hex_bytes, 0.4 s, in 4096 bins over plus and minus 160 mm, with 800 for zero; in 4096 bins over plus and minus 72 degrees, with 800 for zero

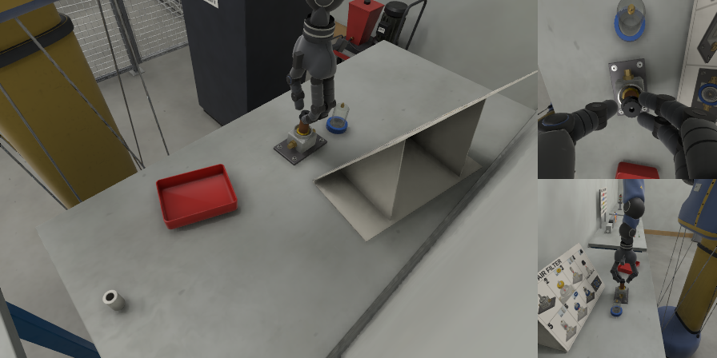R 107 468 594, 0 100 0, 51 0 -86, 27, tips 0 -25 176, 15 24 178, -15 25 178. Camera 590, 3 78 62, 100 -4 0

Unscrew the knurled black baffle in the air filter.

81281D7FE800803CD8D048007F580D8008008008007F1806
